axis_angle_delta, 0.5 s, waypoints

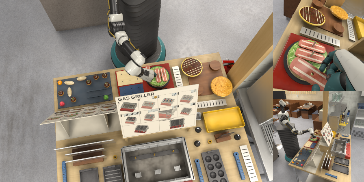R 524 -343 95, -22 5 -97, 70 71 -12, 18, tips 18 24 107, 17 69 108, 6 45 63, -10 43 56, -22 42 51. Base. Camera 1029 -799 1538, -30 22 -93, 63 78 -2

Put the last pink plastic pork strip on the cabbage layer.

position: 2.2 3.2 -1.3; rotation: 0.06 -0.60 0.79 17.4; gripper: 0.4; thumb: 0.1 1.1 -0.4; index: 0.2 -1.0 -0.4; middle: 0.0 0.0 0.0; ring: 0.0 0.0 0.0; little: 0.1 0.0 0.0
base: 0.0 0.0 0.0
